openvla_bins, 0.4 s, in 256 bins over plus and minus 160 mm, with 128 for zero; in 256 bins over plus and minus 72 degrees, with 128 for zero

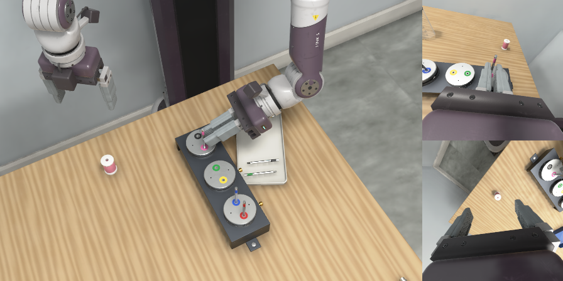R -239 -82 976, 4 54 84, 98 13 -13, 94. L -4 -9 1058, -84 51 19, -36 -78 51, 12. Camera 983, -4 -54 -84

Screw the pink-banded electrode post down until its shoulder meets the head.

128 128 128 128 128 128 255 121 128 127 117 98 111 32
